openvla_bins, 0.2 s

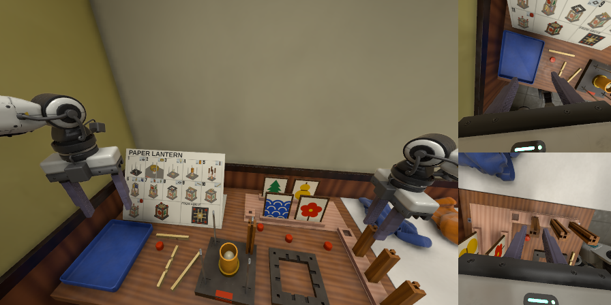R 419 218 477, 0 87 50, -13 49 -86, 38. L -319 146 441, 0 87 50, 96 -14 23, 80. Base. Camera 1374, 0 -87 -50

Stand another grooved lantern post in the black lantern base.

128 139 135 128 128 128 76 128 128 128 128 128 128 159 128 128 128
